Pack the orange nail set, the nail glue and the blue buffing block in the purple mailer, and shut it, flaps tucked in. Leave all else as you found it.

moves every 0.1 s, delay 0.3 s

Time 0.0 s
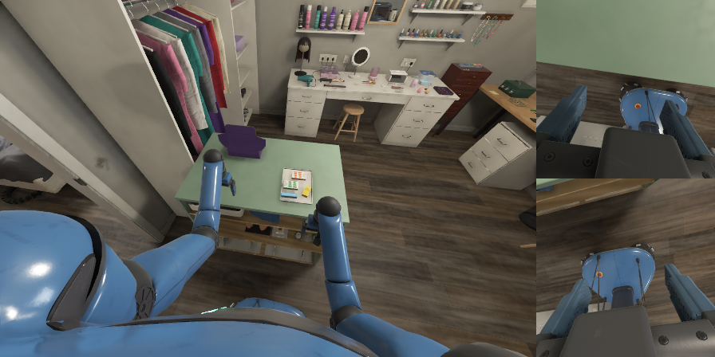C550 R549690325500600500598500479094e553655249 L445684380500600500598500480094e447643302

hold
B500499501
B500496503
B500493506
B501489508
B501486511
B501482514
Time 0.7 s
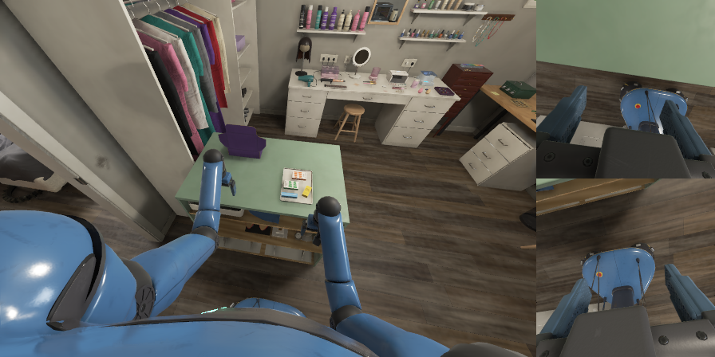C550 R550690325500600500598500479094e554655249 L445685380500600500598500480094e448643301

B501479517
B502475520
B502472523
B502469525
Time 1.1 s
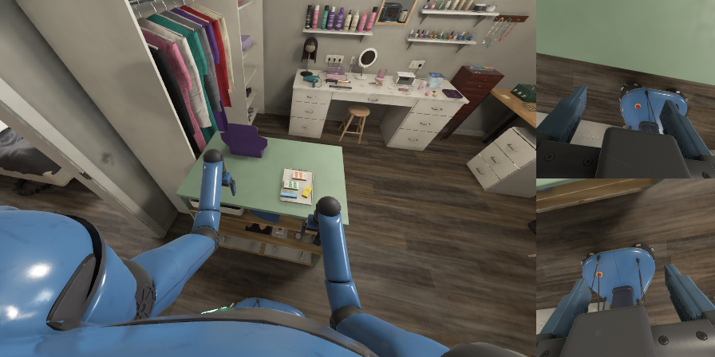C550 R550690325500600500598500479094e553655249 L445684380500600500598500480094e447643301

R501500500 B502466527
B503463530
B503460533
B504457535
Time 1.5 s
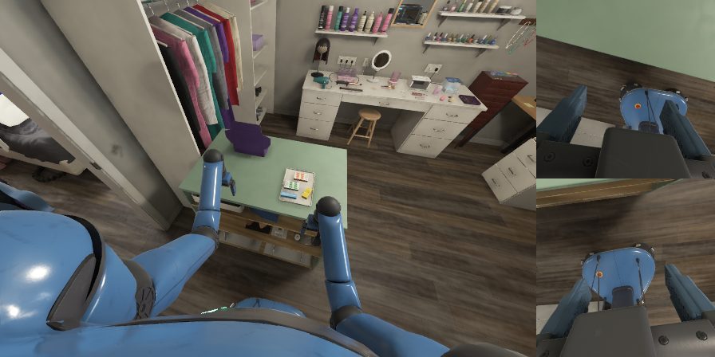C550 R550690325500600500598500479094e553655249 L445685380500600500598500480094e448643302

B504454537
B504451539
B504449541
B505447543
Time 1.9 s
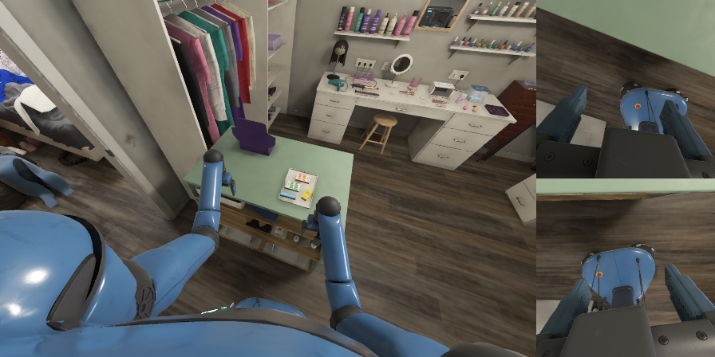C550 R550690326500600500598500479094e553655249 L445685380500600500598500480094e448643302

B505445545
B505442546
B505441548
B505439549
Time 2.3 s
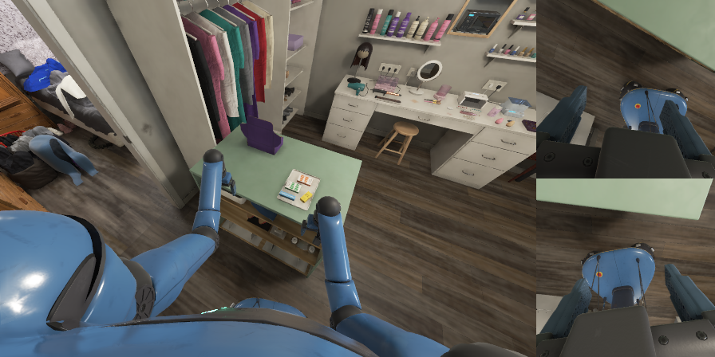C550 R549690326500600500598500479094e553655250 L445684380500600500598500480094e447643302

B506438550
B506436552
B506434553
B506434553
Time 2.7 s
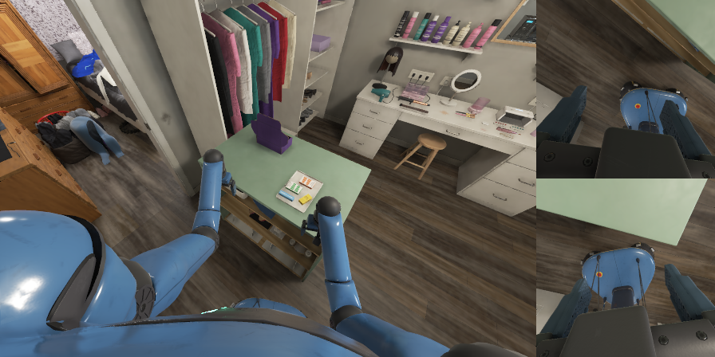C550 R549690326500600500598500479094e553655250 L445684380500600500598500480094e447643302

B507433554
B507432555
B507431555
B507432555
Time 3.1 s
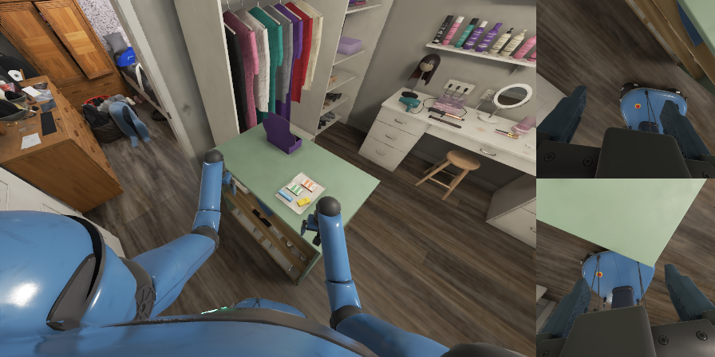C550 R549690326500600500598500479094e553655250 L445684380500600500598500480094e447643302

B507432556
B506431556
B506431555
B507432555
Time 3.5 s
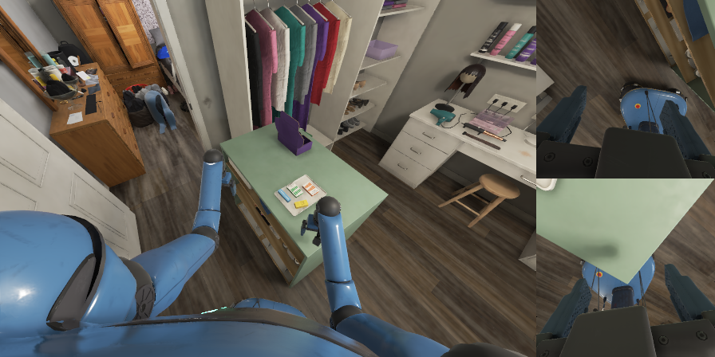C550 R549690326500600500598500479094e553655250 L445684380500600500598500480094e447643302

B507433555
B506433554
B506434553
B506435552
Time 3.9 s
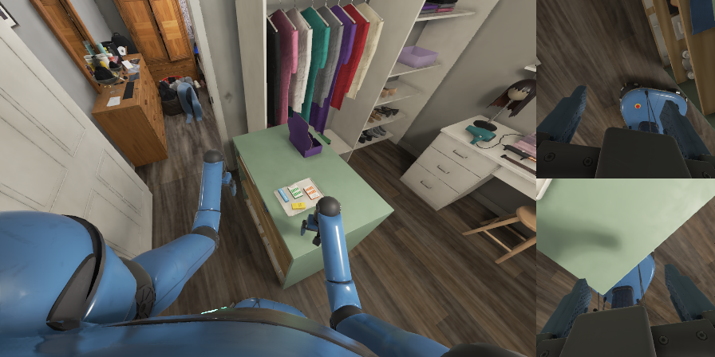C550 R549690326500600500598500479094e553655250 L445684380500600500598500480094e447643302

B506437551
B506439550
B506440549
B505442547
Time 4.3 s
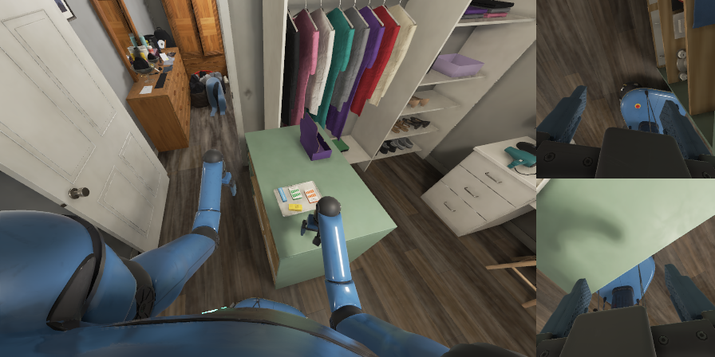C550 R549690326500600500598500479094e553655250 L445684380500600500598500480094e447643302

B505443546
B505445544
B504448542
B504451540
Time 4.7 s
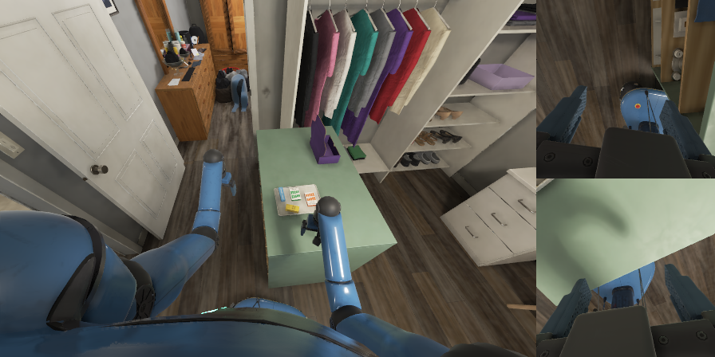C550 R549690326500600500598500479094e553655249 L445684380500600500598500480094e447643302

L499500500 B504453538
B503455536
B503458534
B503461531
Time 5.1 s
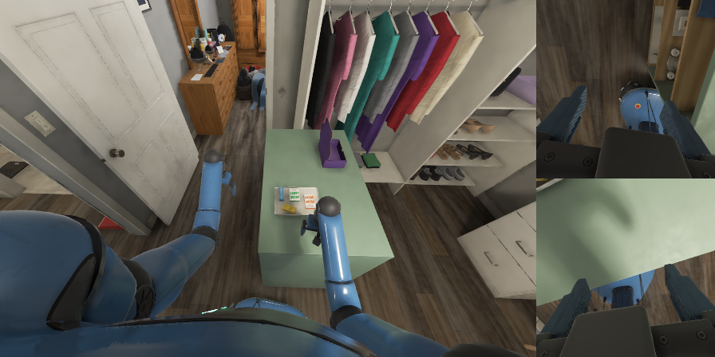C550 R549690326500600500598500479094e553655250 L445684380500600500598500480094e447643302

B503464529
B502467527
B502470524
B502474521
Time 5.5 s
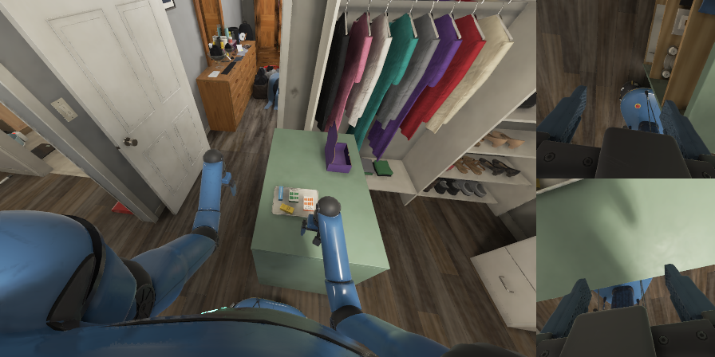C550 R549690326500600500598500479094e553655249 L445684380500600500598500480094e447643302

B502477519
B501480516
B500484513
B500488510
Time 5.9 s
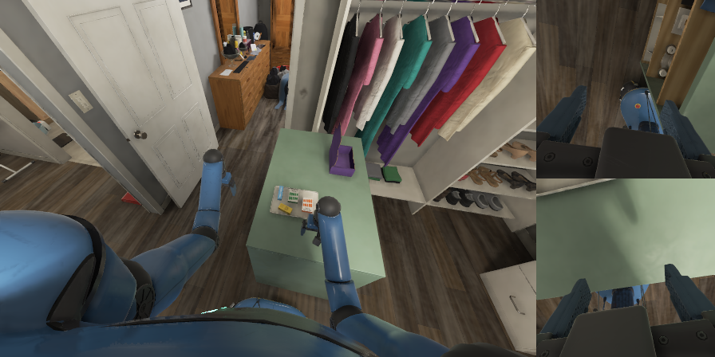C550 R549690326500600500598500479094e553655249 L445684380500600500598500480094e447643302

B501491507
B501494504
hold
hold
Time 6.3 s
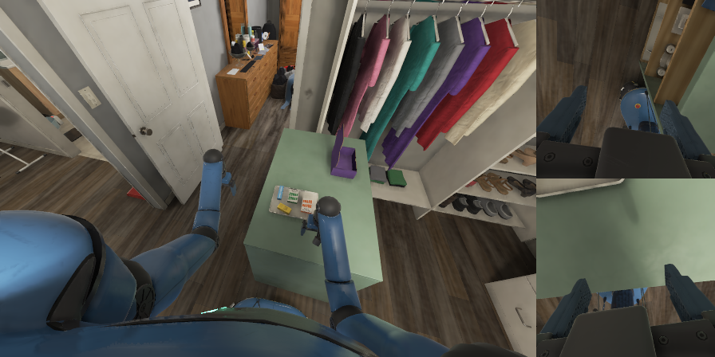C550 R549690326500600500598500479094e553655250 L445684380500600500598500480094e447643302

hold
hold
hold
hold
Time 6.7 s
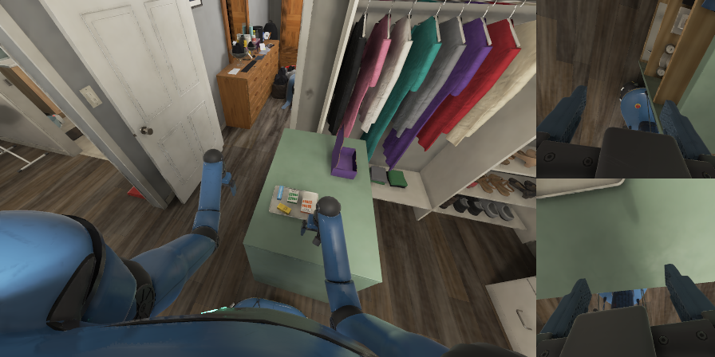C550 R549690325500600500598500479094e553655249 L445685380500600500598500480094e447643301

hold
R497500505502496500460
R494500511504492501460
R489501519504486502460
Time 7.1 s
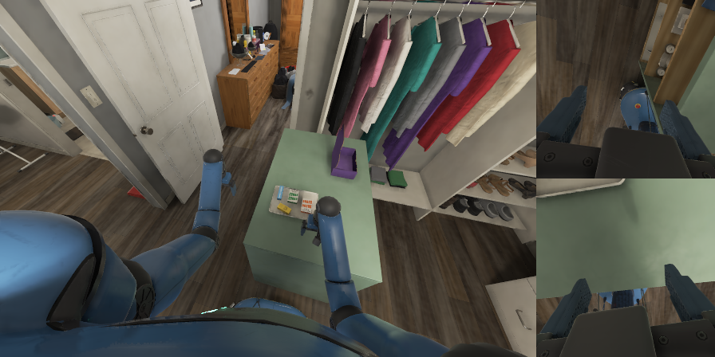C550 R549690326500600500598500479094e553655249 L445684380500600500598500480094e447643302

R484502526503480502500 L501500500501500500460
R480502532505474502461 L507500503504500499460
R478502536507471503500 L516501506508500498460
R478502537507471503500 L530503510514501497500
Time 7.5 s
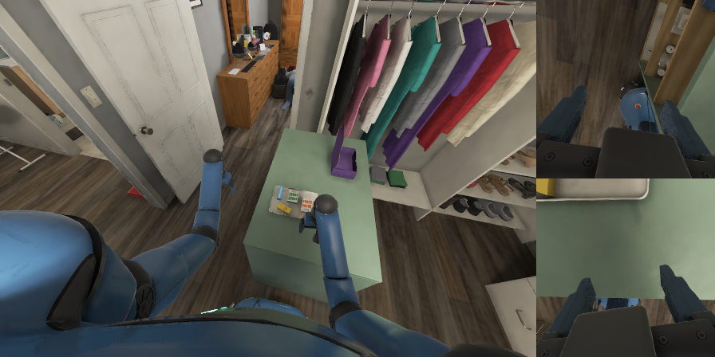C550 R545691334497600505600503501069e552654254 L445684380500600501598500480094e447643302

R477501537507470503500 L542503514521501496460
R477501537508470503500 L547502515523501495500
R477501536508471503500 L546501515523501495500
R479502533507473503500 L535501511518501496500
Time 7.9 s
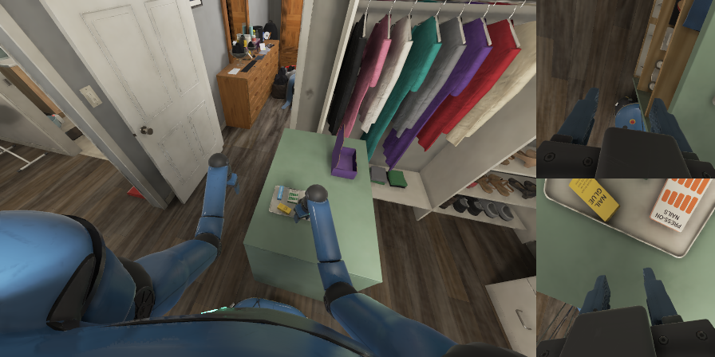C550 R535692350489599511589504545044e550650265 L458686384504598521598500479051e451647294

R482501529506477503500 L521501507512501497500
R486501521504483502500 L509500504506500498500
R491500512503490501500
R496500505502495501500
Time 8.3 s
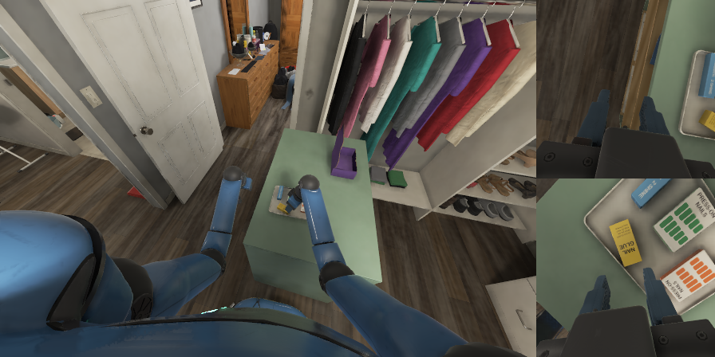C550 R526693365480597515564502577044e548644277 L473686389510588546597500477040e454651285

hold
hold
hold
R498506501
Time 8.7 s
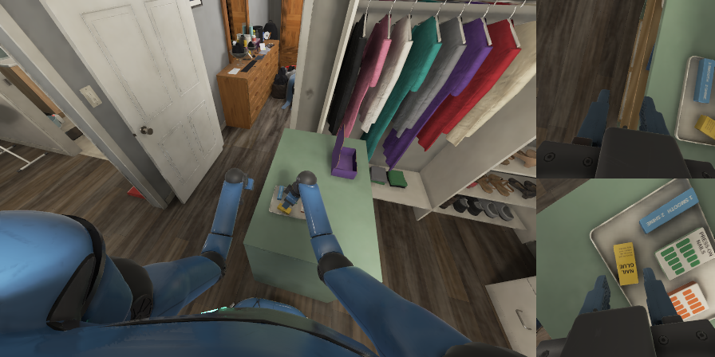C550 R523693368477596515556500583044e548642280 L474686389511588547597500478040e454651284

R496514503500501500500
R494521504
R494524505500501500500
R495523504 L501500500
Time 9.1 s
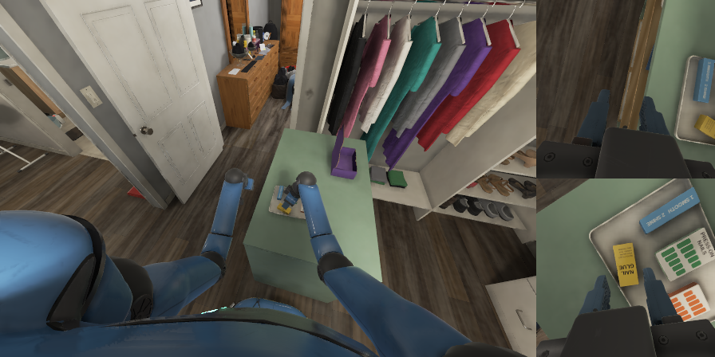C550 R523696369477596516556500583044e547642280 L474686389511587547597500478040e454651284

R496519503
R496514502
R497510501
R499506501
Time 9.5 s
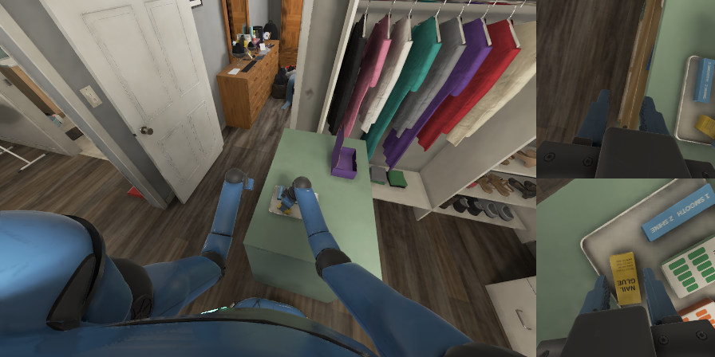C550 R520706371477596515557500582044e546640283 L474686389511588547597500478040e454651284

hold
R500500500
R500500500500500500478
hold
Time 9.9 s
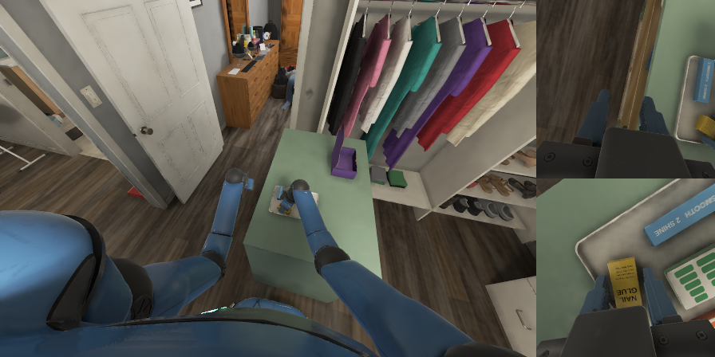C550 R520709371477596516557500582044e545639284 L474686389511588547597500478040e454651284

R500500500
hold
hold
hold
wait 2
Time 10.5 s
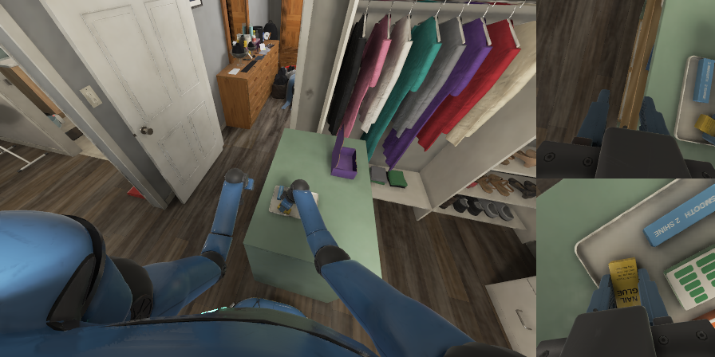C550 R520709371477596516557500582031e545639284 L474686389511588547597500478040e454651284

R500495499
R500489499
R501480499
R503472498500501500500
R508469494500504500500 L507501499
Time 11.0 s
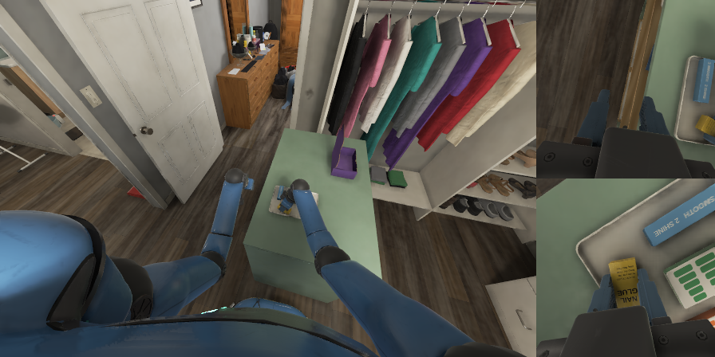C550 R520707371477596516557500582030e546640283 L474686389511588547597500478040e454651284

R515472488499507500500 L517502499
R525478481499511500500 L531505499
R533485475500516500500 L544507499
R539491470500520500500 L553509499
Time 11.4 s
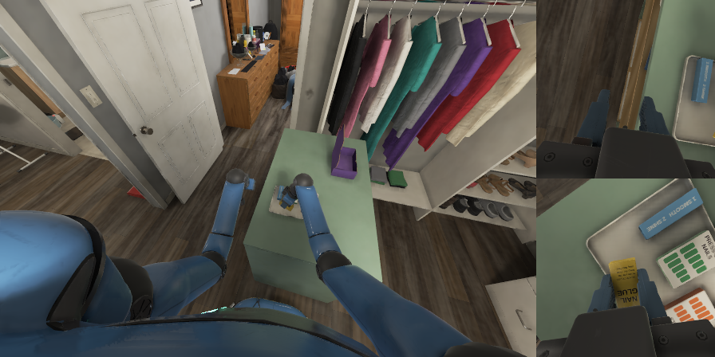C550 R523694368478596517562500579030e548643279 L478687389511588547597500478040e455651284

R543494467499522500500 L557509499
R545495466499523500500 L554509498
R544495466500523500500 L548507498
R540496469500520499500 L534505499
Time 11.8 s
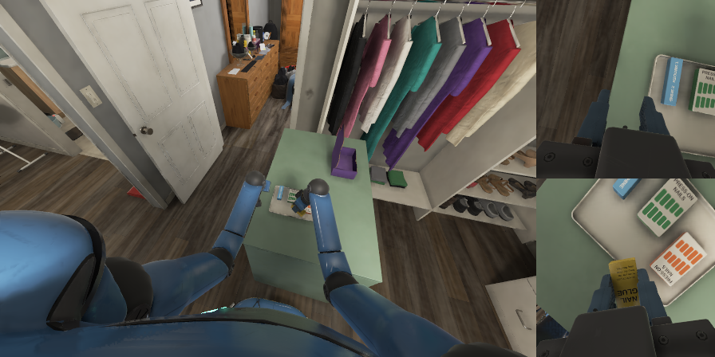C550 R539689356483596523581500558030e552650264 L499691389511588547598500478040e462649288

R534496473499517499500 L521504499
R524497481499513500500 L509502500
R515499488500509500500 L502500500
R507500494
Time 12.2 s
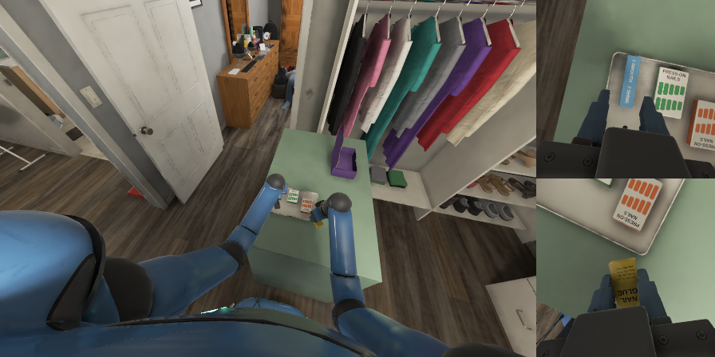C550 R557687342491596526595500531030e555654251 L515694388511588547598500478040e469646291

hold
hold
hold
L501506503
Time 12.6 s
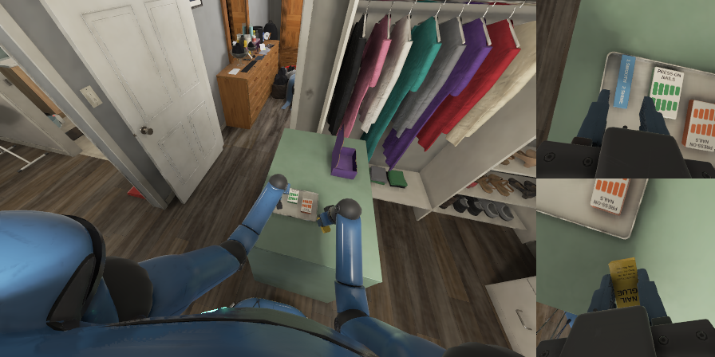C550 R561687339493596527597500523030e556655247 L516694388511588547597500478040e470645291

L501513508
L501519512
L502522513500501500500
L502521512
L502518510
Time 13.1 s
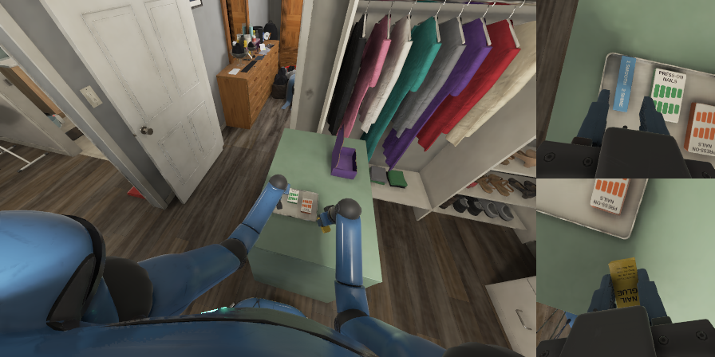C550 R561687339493596527597500523030e556655247 L516698391511588547597500478040e471644294

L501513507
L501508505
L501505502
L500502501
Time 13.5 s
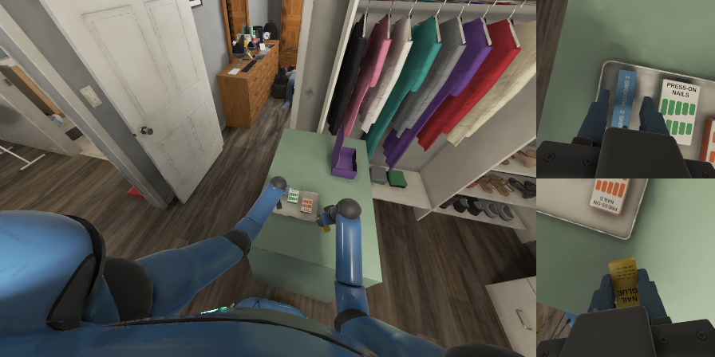C550 R561687339493596527597500523030e556655247 L517707396511588547597500477040e473640299

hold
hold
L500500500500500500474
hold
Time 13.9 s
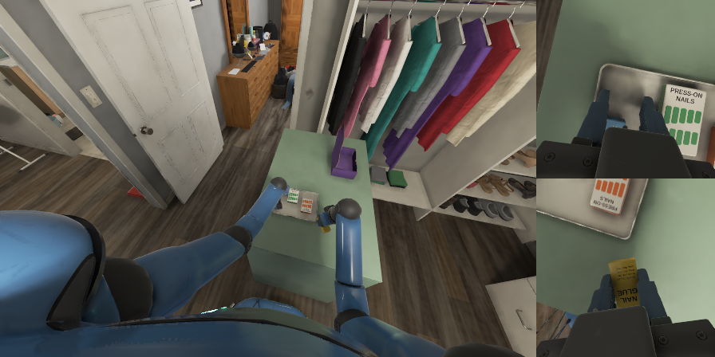C550 R561687339493596527597500523030e556655247 L518709397511588547597500477040e474639301

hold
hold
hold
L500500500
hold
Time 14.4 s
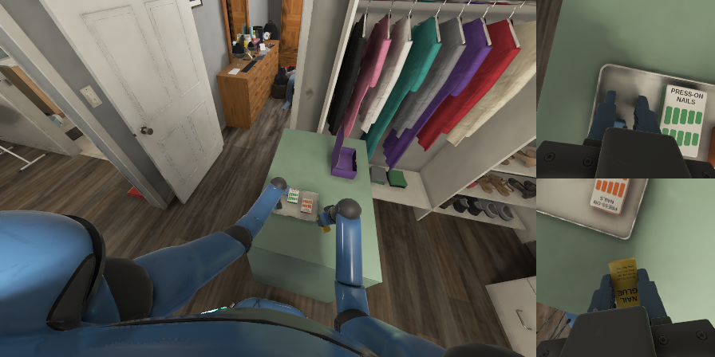C550 R561687339493596527597500523030e556655247 L518709397511588547597500477014e474639301

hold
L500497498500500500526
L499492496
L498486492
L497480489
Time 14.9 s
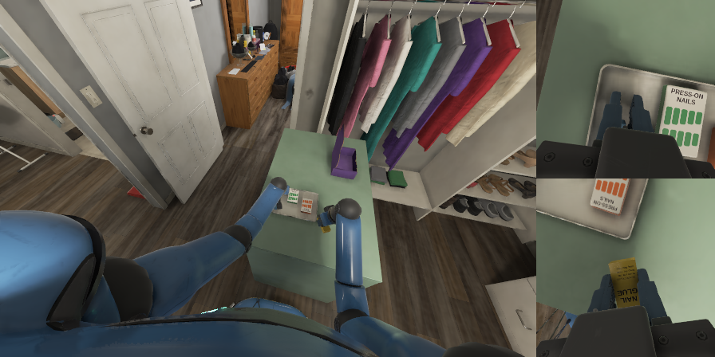C550 R561687339493596527597500523030e556655247 L518709397511588547597500477014e474639300

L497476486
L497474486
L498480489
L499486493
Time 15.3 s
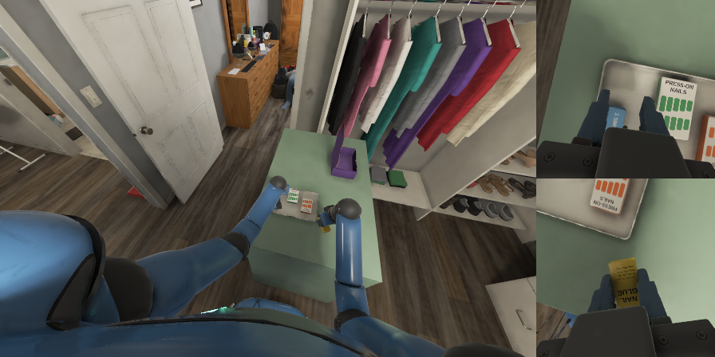C550 R561687339493596527597500523030e556655247 L516700392511587547597500477040e471643295

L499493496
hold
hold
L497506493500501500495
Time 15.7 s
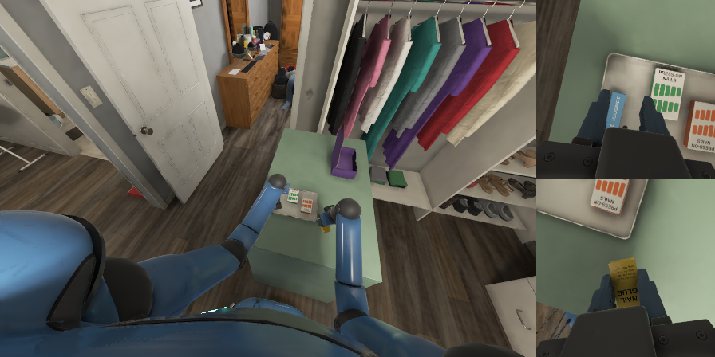C550 R561687339493596527597500523030e556655247 L516694389511587547597500477040e470645291

L493512486500502500500
L490516480500503500500
L490518479500503500500
L493520487500502500500
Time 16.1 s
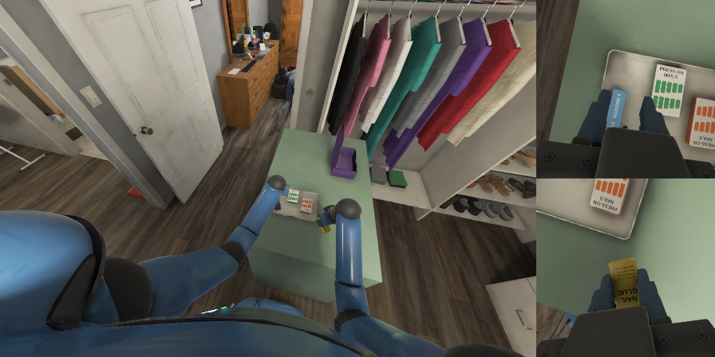C550 R561687339493596527597500523030e556655247 L514696385512588547597500475040e468647288

L497520497500501500500
L500517503500501500500
L502512506
L502507504
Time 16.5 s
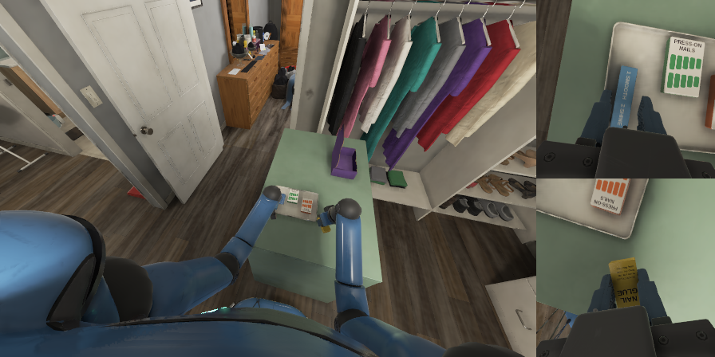C550 R561687339493596527597500523030e556655248 L511705380513588546596500472035e465650283

L500503501
hold
hold
hold
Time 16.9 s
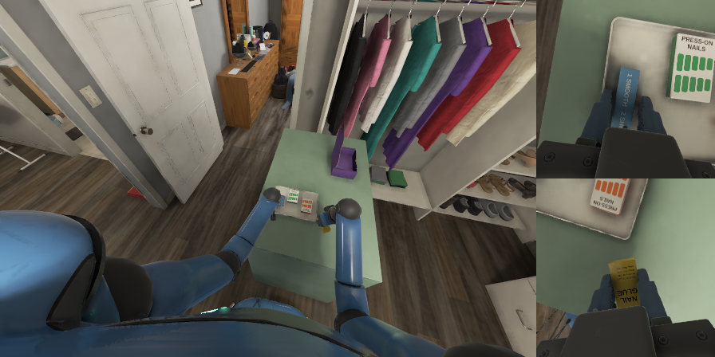C550 R561687339493596527597500523030e556655247 L512709381514588546596500472035e465649284

L500500501500500500479
hold
L500501501
hold
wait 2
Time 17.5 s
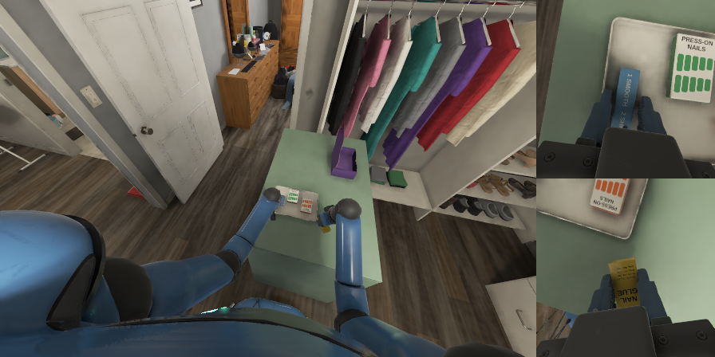C550 R561687339493596527597500523030e556655247 L512709382514588546596500472034e465649285

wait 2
L500495499
R502500500 L500487497
R507499501 L500476496
R515499502 L502468493500498500500
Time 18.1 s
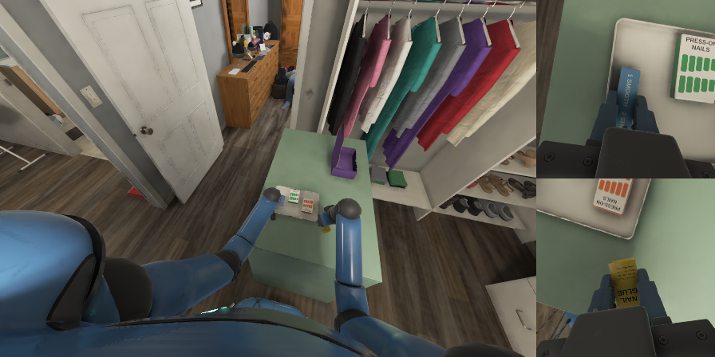C550 R561687339493596527597500523030e556655247 L512708382513588546596500472023e465649285

R528499503 L509467488500494500500
R538500504 L519471482500489500500
R543500504 L531478476500483500500
R542500504 L540485471500478500500
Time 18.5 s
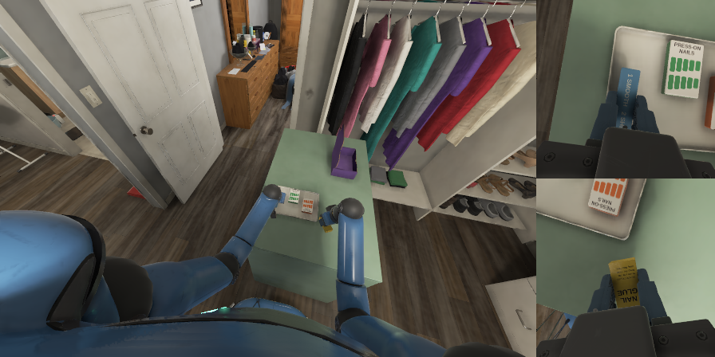C550 R566687339493596527597500523030e558655249 L512697379513587547597500474023e466650282

R532500503 L542489470500477501500
R520500502 L538491472500479500500
R509499501 L527493478499484500500
L516496486499490500500
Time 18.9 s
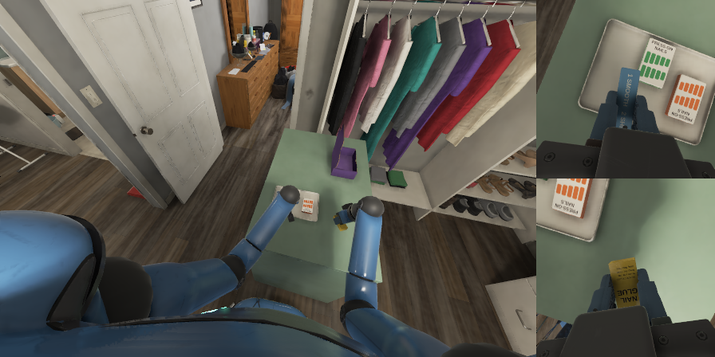C550 R584687341493596527597501523030e562653254 L526688368499587549600500502023e475648281

R499499500 L507498494500495499500
L502499499
hold
hold
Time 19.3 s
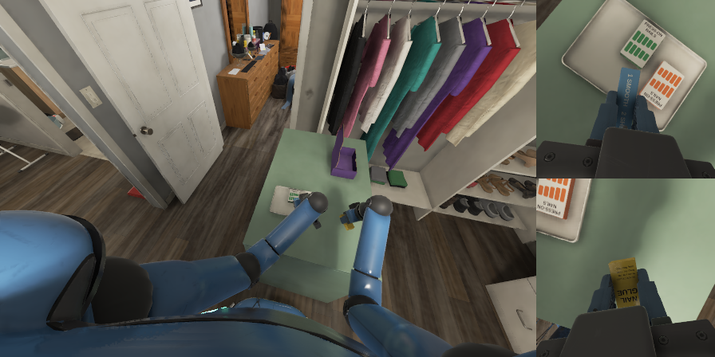C550 R587687342493596527597500523030e563653255 L537686360489587547597500523023e482645282

hold
B500498501
B499496502
B498493503
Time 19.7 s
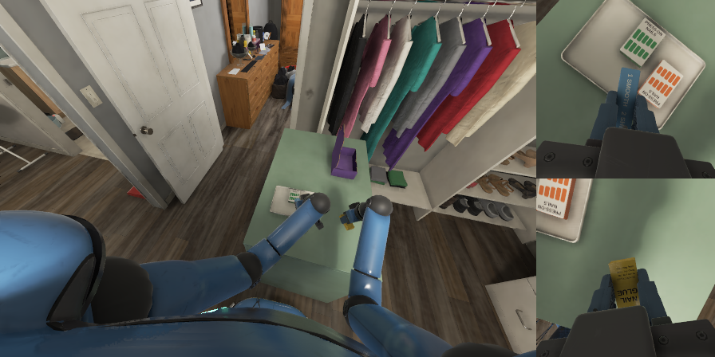C550 R587687341493596527597500523030e563653254 L537686360489587547597500523023e482645281

B497490504
B497486506
B497483507
B496480509
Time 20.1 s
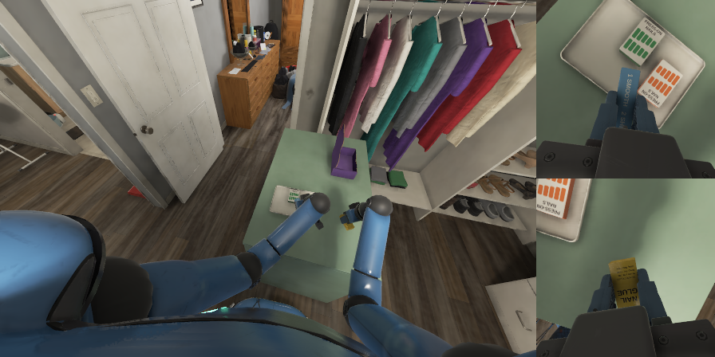C550 R588687341493596527597500523030e564653254 L538686359489587547597500523023e484645281

B495478510
B494475511
B494473512
L500499499 B493470513
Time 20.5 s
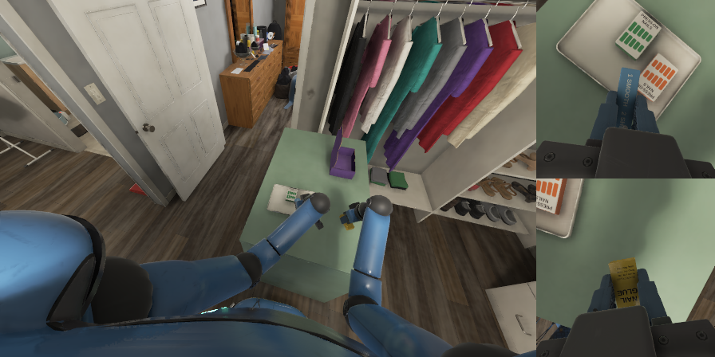C550 R587687341493596527597500523030e564653254 L537686359489587547597500523023e483645281

B493468514
B492465516
B492463517
B492460517
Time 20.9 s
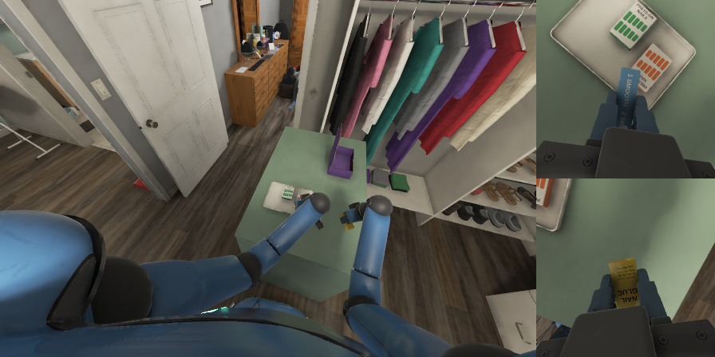C550 R587686341493596527597500523030e565653254 L538686359489587547597500523023e484645281

B491458518
B490457519
B490455520
B491453520
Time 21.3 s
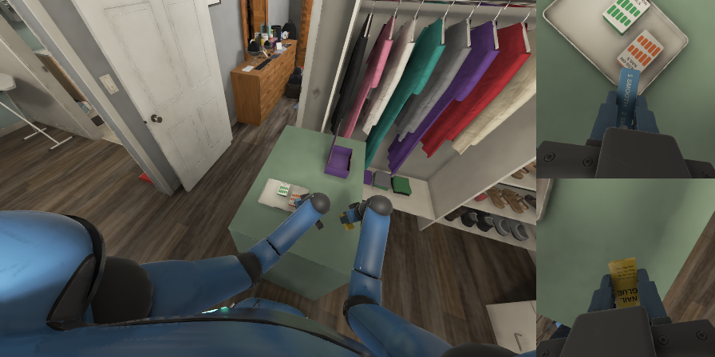C550 R587687341493596527597500523030e565653254 L537686360489587547597500523023e484645280

B490452521
B490451522
B489450522
B489449522
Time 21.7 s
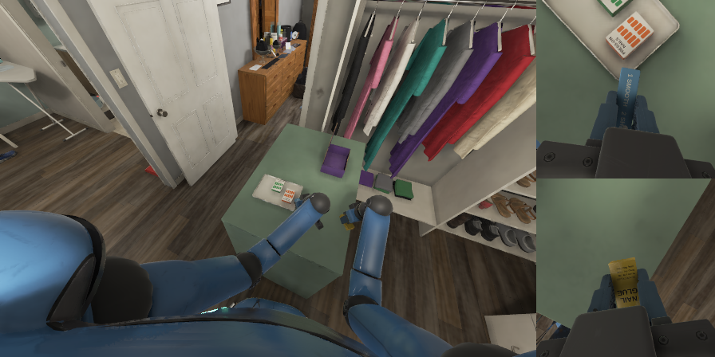C550 R587686342493596527597500523030e565653254 L537686360489587547597500523023e485645280

B489448523
B489447523
B489447523
B489447524
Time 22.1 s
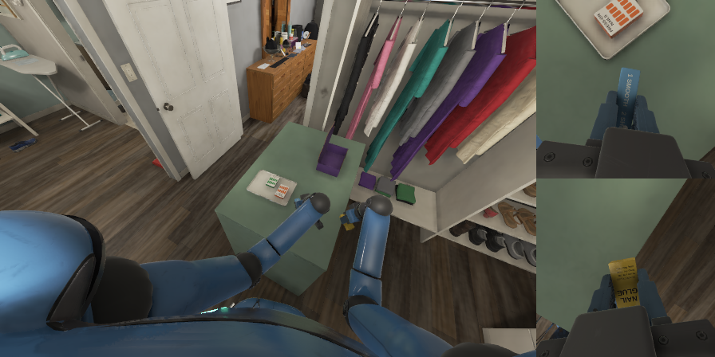C550 R587687341493596527597500523030e565653254 L537686360489587547597500523023e485645280

B489447524
B489447523
B489447523
B489448523
